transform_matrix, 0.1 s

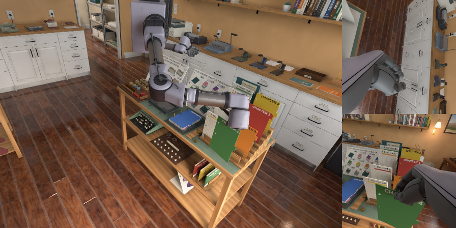R 420 -480 307, -18 49 -85, 81 56 15, 0, tips 15 43 124, 21 54 125, 5 53 125, -12 43 56, -28 41 50. L 403 514 355, 94 30 -19, 33 -58 74, 13, tips 15 -33 125, 22 -61 125, 5 -61 126, -11 -40 66, -27 -38 59. Base. Camera 72 -1240 867, 7 82 -56, 100 -3 8
right matrix: -0.556 0.811 -0.179 0.420 0.665 0.564 0.490 -0.480 0.498 0.153 -0.853 0.307; gripper: 0.000; thumb: 0.015 0.043 0.124; index: 0.021 0.054 0.125; middle: 0.005 0.053 0.125; ring: -0.012 0.043 0.056; little: -0.028 0.041 0.050
left matrix: -0.112 0.331 0.937 0.403 0.758 -0.581 0.296 0.514 0.642 0.744 -0.186 0.355; gripper: 0.013; thumb: 0.015 -0.033 0.125; index: 0.022 -0.061 0.125; middle: 0.005 -0.061 0.126; ring: -0.011 -0.040 0.066; little: -0.027 -0.038 0.059
base: 0.000 0.000 0.000

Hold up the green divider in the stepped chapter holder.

right matrix: -0.556 0.812 -0.179 0.420 0.665 0.564 0.489 -0.481 0.498 0.153 -0.853 0.307; gripper: 0.001; thumb: 0.019 0.067 0.113; index: 0.020 0.040 0.119; middle: 0.005 0.038 0.116
left matrix: -0.112 0.332 0.937 0.403 0.759 -0.580 0.296 0.513 0.642 0.744 -0.187 0.354; index: 0.022 -0.061 0.126; ring: -0.012 -0.040 0.066
base: -0.006 -0.003 -0.030
